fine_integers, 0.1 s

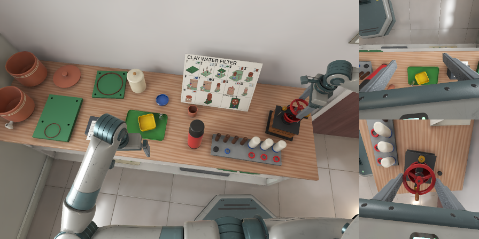R 589 -176 926, 0 0 -100, 94 -34 0, 88. L 363 563 994, 0 0 -100, 0 100 0, 128. Base. Camera 140 375 1827, 40 0 -92, -1 -100 0
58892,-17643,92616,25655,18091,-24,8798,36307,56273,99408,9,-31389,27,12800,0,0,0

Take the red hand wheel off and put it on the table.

59035,-17541,95409,25731,17979,-48,7798,36299,56283,99401,10,-31392,24,12800,-3,7,-1
